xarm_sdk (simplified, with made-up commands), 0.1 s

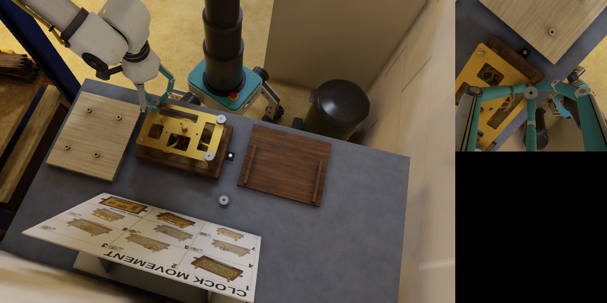R 145 -468 87, 0 0 -100, -52 85 0, 18, tips 0 -16 199, 14 7 199, -13 8 198. Base. Camera 573 -717 872, -23 30 -93, 79 61 0
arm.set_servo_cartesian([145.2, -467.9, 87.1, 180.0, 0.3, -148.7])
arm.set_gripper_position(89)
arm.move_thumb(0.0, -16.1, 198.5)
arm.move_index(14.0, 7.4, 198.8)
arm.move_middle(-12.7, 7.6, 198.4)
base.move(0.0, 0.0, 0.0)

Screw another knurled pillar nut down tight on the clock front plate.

arm.set_servo_cartesian([145.5, -467.3, 87.1, 179.9, 0.3, -182.4])
arm.set_gripper_position(16)
arm.move_thumb(0.0, -7.6, 196.0)
arm.move_index(1.0, 3.8, 194.3)
arm.move_middle(-3.7, -0.4, 194.9)
base.move(0.1, -0.1, 0.0)
